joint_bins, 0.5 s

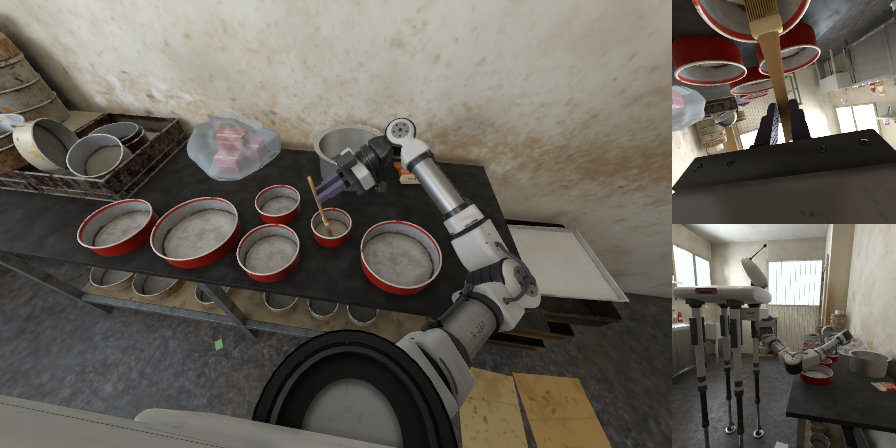R joints 53 73 -71 99 136 -91 116, 655 106 937, -45 76 -47, -87 -49 4, 16. Torso joints 538. Base. Head 8 50. Camera 246 11 1326, 64 9 -77, 14 -99 0

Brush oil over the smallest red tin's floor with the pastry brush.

171 117 127 162 108 166 145 28 129 128 128 128 128 128
